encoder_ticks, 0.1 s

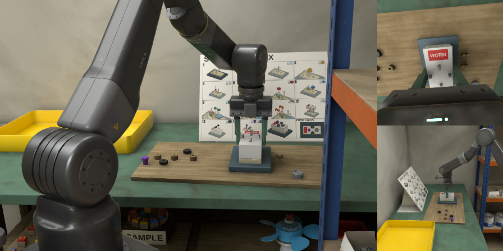R joints -6 48 73 0 59 -23, 634 -2 76, 0 0 -100, 48 -88 0, 58. Torso joints 440. Base. Camera -322 -582 467, 73 61 -30, 63 -77 -4
1976,2590,2879,2049,2720,1791,58,440,0,0,2048

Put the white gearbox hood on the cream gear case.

1976,2593,2879,2049,2718,1792,53,440,0,0,2048
